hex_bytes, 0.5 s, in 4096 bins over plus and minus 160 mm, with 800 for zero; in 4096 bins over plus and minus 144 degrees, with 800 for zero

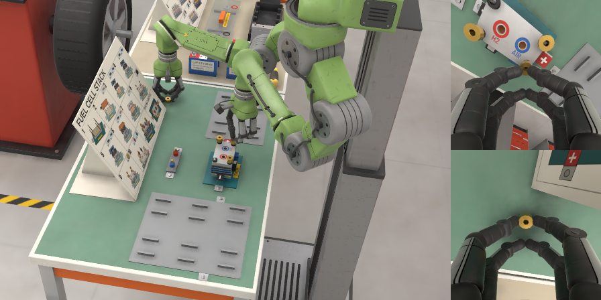R -130 1281 1668, -1 100 0, -99 -1 -10, 15, tips 18 -15 147, 18 16 147, -18 6 143, -18 -8 144. L 102 1196 1376, -1 100 -1, -43 0 90, 5, tips 19 9 145, 18 -12 144, -18 -5 144, -18 5 144. Base. Camera 1296, 3 67 74, 100 -5 0

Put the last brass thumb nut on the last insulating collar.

800800800800800800FFF8008008008008008008008008008008008008027CE80D7FD7FF8B7FFF800800800800800800800800800800800800800800800
